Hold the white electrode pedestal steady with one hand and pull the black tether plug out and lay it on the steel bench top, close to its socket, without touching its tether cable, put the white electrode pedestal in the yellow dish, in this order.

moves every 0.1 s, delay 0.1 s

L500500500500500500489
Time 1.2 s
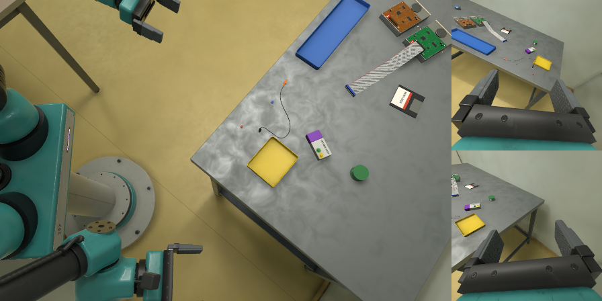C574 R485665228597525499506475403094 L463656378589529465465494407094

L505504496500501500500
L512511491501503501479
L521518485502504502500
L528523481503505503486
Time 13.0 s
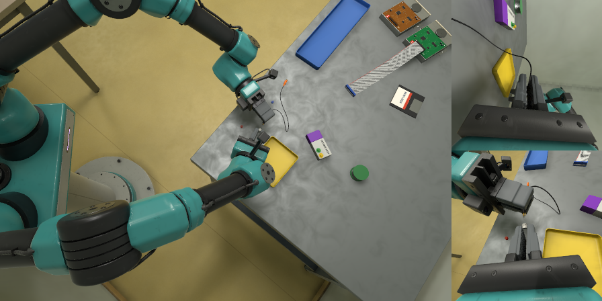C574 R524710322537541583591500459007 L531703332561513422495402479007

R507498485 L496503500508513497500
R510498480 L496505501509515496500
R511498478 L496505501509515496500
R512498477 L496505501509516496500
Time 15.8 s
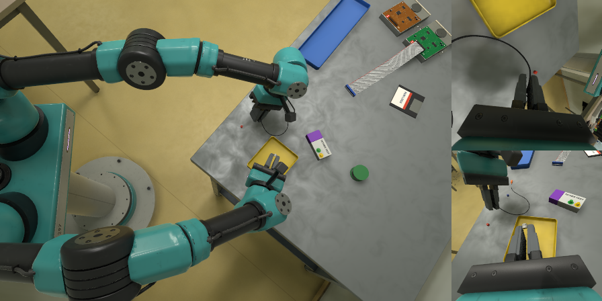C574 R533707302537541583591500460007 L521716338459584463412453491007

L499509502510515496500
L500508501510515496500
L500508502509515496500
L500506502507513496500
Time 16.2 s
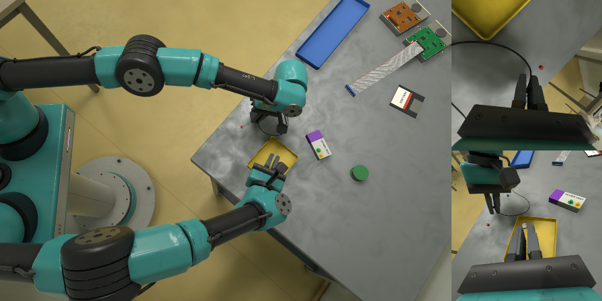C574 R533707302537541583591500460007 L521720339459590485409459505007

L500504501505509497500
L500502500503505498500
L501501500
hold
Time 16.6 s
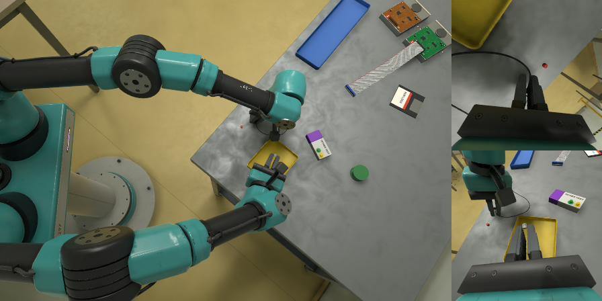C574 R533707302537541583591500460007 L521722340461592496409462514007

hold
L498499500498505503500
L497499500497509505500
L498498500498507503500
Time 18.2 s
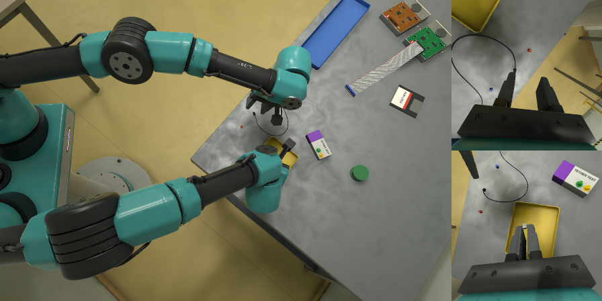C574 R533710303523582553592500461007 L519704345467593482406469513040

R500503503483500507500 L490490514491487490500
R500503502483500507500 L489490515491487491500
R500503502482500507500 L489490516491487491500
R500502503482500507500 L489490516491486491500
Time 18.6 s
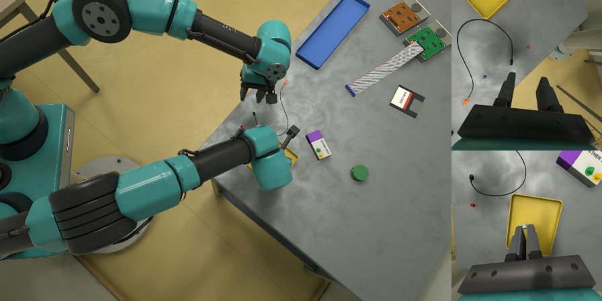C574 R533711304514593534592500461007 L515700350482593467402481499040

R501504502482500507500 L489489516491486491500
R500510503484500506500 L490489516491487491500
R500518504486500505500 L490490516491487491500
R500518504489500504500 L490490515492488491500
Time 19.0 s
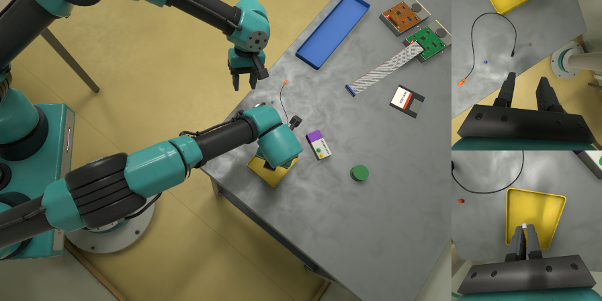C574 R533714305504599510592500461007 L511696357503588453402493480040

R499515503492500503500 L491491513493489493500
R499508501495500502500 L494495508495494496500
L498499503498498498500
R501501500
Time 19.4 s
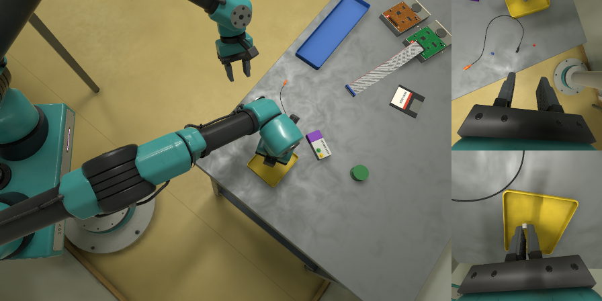C574 R533719306500600499592500461007 L508693362518583447405500468040

hold
R500500500
hold
hold
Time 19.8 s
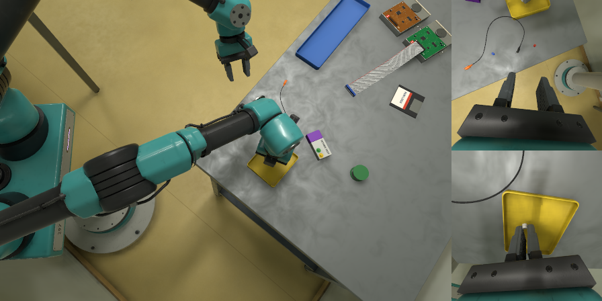C574 R533719306500600500592500461007 L508693362518583447405500468040

hold
hold
hold
hold
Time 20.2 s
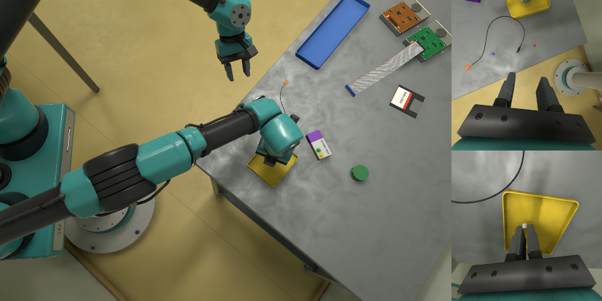C574 R533719306500600500592500461007 L508693362518583447405500468040

hold
hold
hold
hold
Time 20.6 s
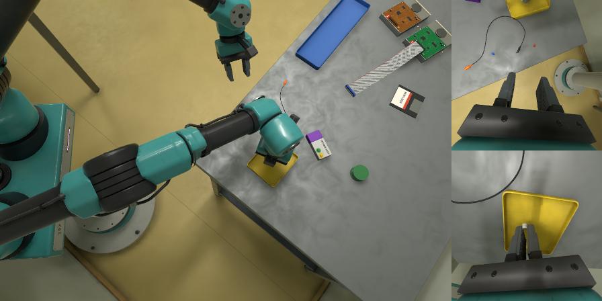C574 R533719306500600500592500461007 L508693362518583447405500468040

hold
hold
hold
hold
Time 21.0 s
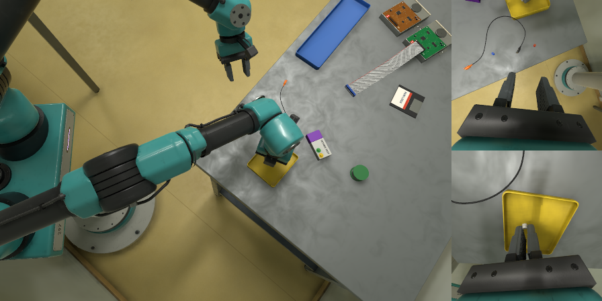C574 R533719306500600500592500461007 L508693362518583447405500468040

hold
hold
hold
hold
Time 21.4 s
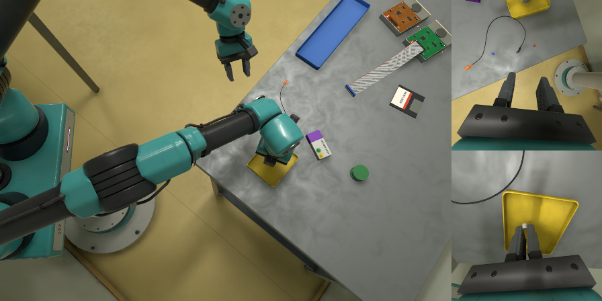C574 R533719306500600500592500461007 L508693362518583447405500468040

hold
hold
hold
hold
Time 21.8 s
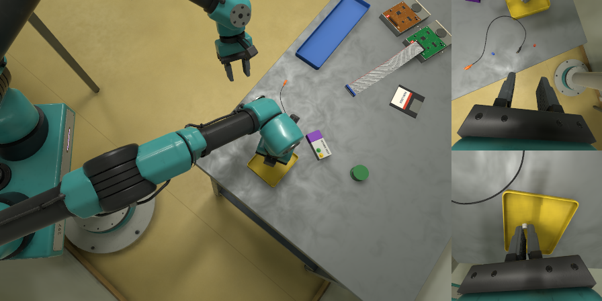C574 R533719306500600500592500461007 L508693362518583447405500468040

hold
hold
hold
hold
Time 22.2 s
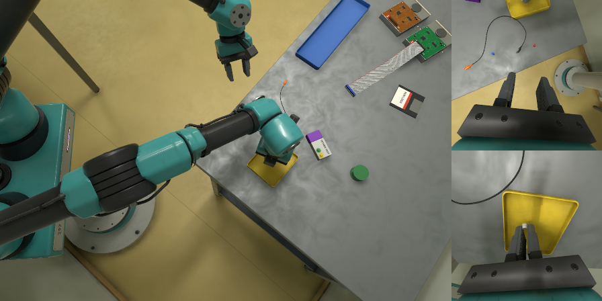C574 R533719306500600500592500461007 L508693362518583447405500468040

hold
hold
hold
hold
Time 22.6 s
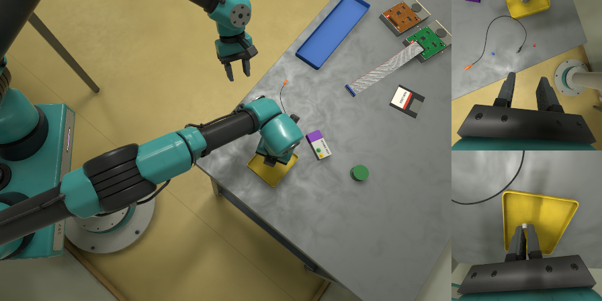C574 R533719306500600500592500461007 L508693362518583447405500468040

hold
hold
hold
hold
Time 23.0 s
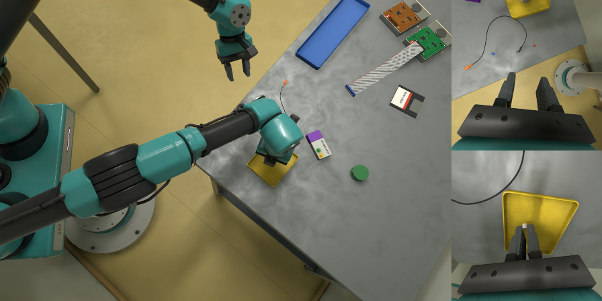C574 R533719306500600500592500461007 L508693362518583447405500468040

hold
hold
hold
hold
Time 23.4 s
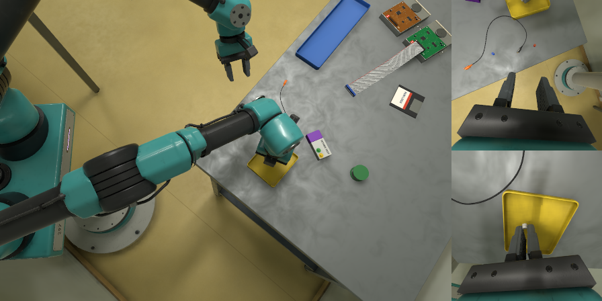C574 R533719306500600500592500461007 L508693362518583447405500468040

hold
hold
hold
hold
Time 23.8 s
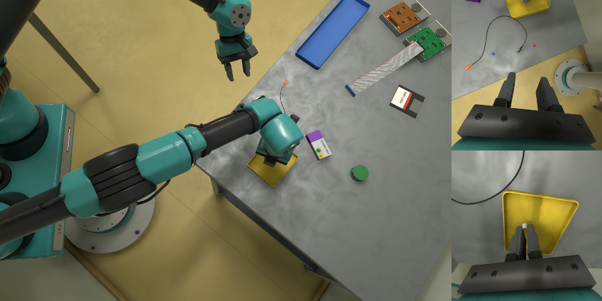C574 R533719306500600500592500461007 L508693362518583447405500468040

hold
hold
R500501500
R500503500
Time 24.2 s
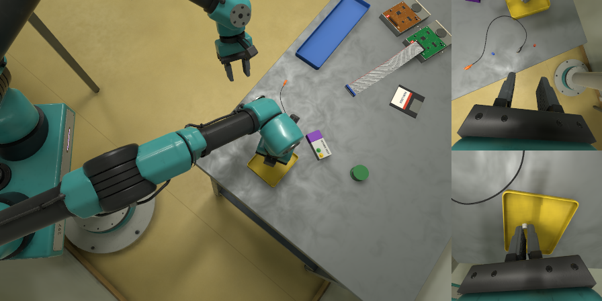C574 R533719306500600500592500461007 L508693362518583447405500468040

R500505500
R500505500
R500505500
R500505500
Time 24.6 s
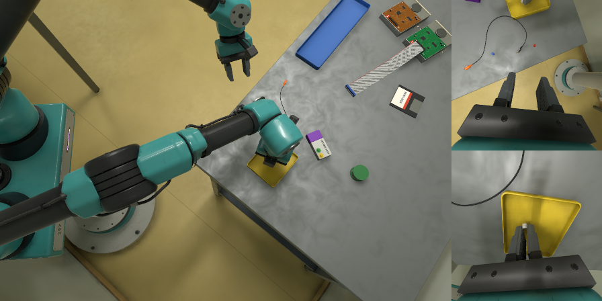C574 R533721306500600500592500461007 L508693362518583447405500468040

R500505500
R500504500
R500504500
R500504500
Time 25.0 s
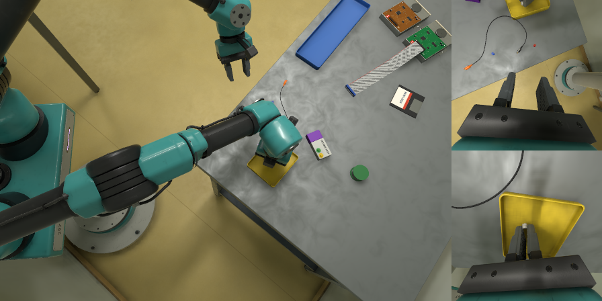C574 R533723306500600500592500461007 L508693362518583447405500468040

R500500500
hold
hold
hold
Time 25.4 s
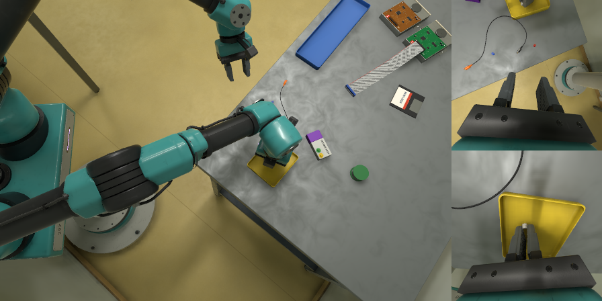C574 R533723306500600500592500461007 L508693362518583447405500468040

hold
hold
R500500500500500500519
hold
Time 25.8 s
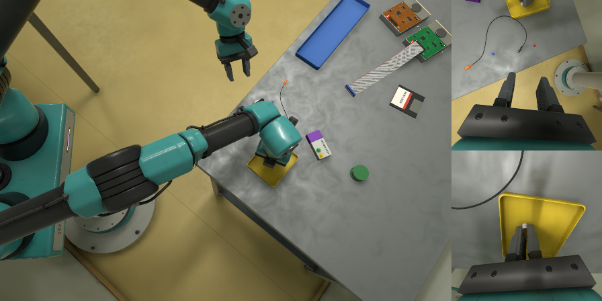C574 R533723306500600500592500461008 L508693362518583447405500468040

hold
hold
hold
R500494500
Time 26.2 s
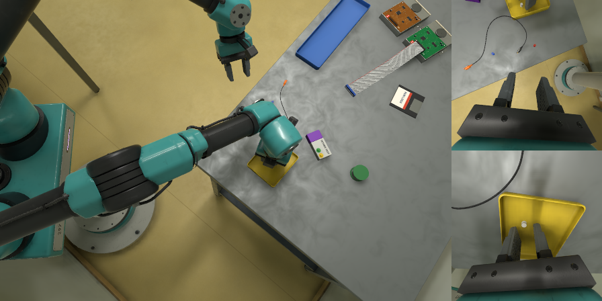C574 R533723306500600500592500461026 L508693362518583447405500468040

R500485500
R498477499502501499500
R495473497504502498500
R494476496507504496500
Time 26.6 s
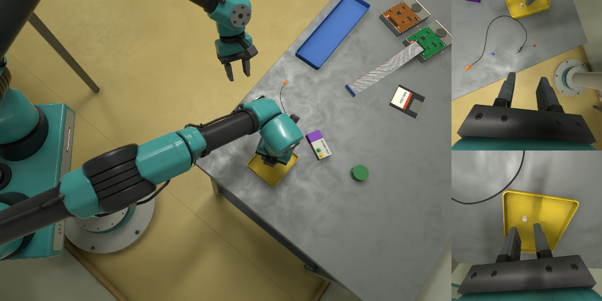C574 R532716306501600502592499460026 L507693362518583447405500468040

R494482497511506494500
R493487496514507493500
R492487495515507492500
R491487494515507492500
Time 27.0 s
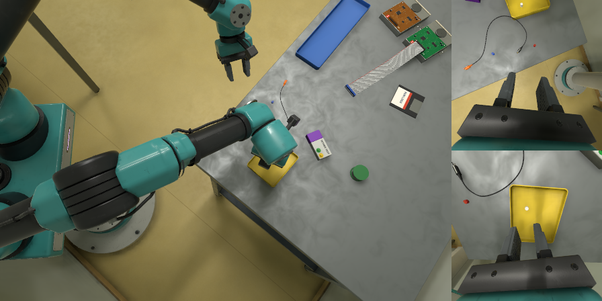C574 R529709304511598518588498452026 L508693362518583447405500468040

R491486494514507492500
R491487494514507492500
R491487495514507493500
R494490496510505495500
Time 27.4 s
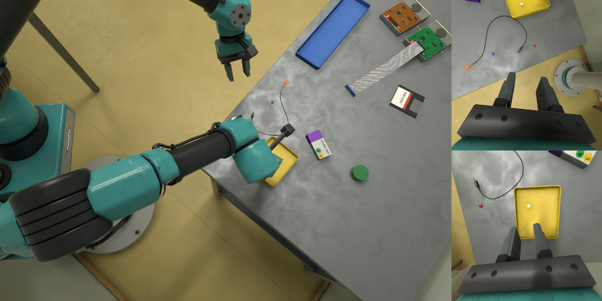C574 R525703302526590535582499442026 L508693362518583447405500468040

R497495498
R499500499501501500500
R500500500
hold
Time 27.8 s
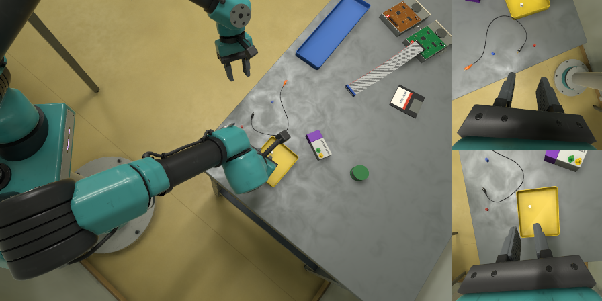C574 R524701301530586540579500439026 L507693362518583447405500468040

hold
hold
hold
hold
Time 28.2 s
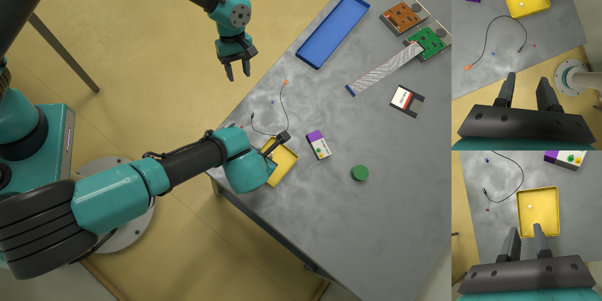C574 R524701301530586540579500439026 L508693362518583447405500468040

hold
hold
hold
hold
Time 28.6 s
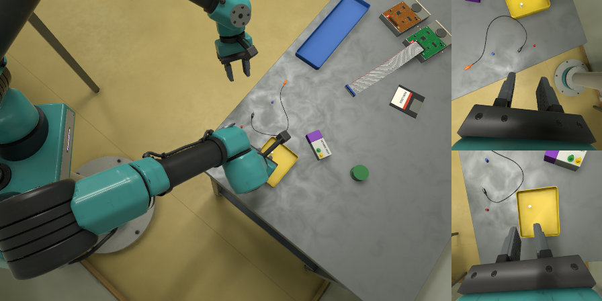C574 R524701301530587540579500439026 L508693362518583447405500468040

done
